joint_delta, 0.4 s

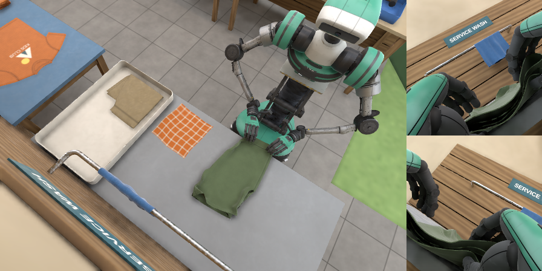R joints 41 47 -83 103 -77 -48 128, 515 -59 36, 77 35 -53, 49 21 85, 17, tips 16 34 122, 21 64 124, 4 67 124, -13 66 122, -28 68 109. L joints 29 44 -70 103 -83 -42 125, 509 51 32, 78 -34 -52, -48 20 -85, 37, tips 15 -19 125, 21 -71 125, 4 -71 125, -12 -71 122, -27 -74 109. Torso joints 257. Base. Camera 1137 -59 1234, -37 -18 -91, -56 83 6

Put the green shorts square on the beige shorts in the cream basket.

R497499498496494497505485t501513496i500492498m500493499r500494500l501494500 L496501498499494496504485t500491500i500508500m500508500r500508500l500508500 B500500500
